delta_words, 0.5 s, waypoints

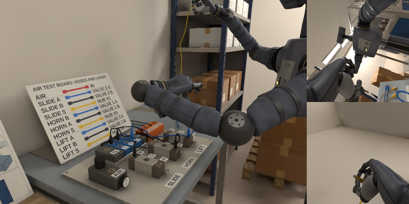R 198 -179 1273, -95 30 -6, -26 -90 -35, 0, tips 18 35 106, 19 55 107, 6 45 63, -10 43 56, -22 41 51. L 150 197 837, 53 52 67, -76 64 10, 12, tips 18 -28 107, 17 -67 108, 6 -44 74, -10 -41 66, -21 -39 59. Base. Camera 1251, 0 25 97, 100 0 0

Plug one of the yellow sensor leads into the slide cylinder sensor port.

R right 0 tipaway 0 open 1t503518491i504481485m500500500r500500500l501500500 L right 0 close 1t500500500i500500501m500500500r500500500l500500499 B500500500
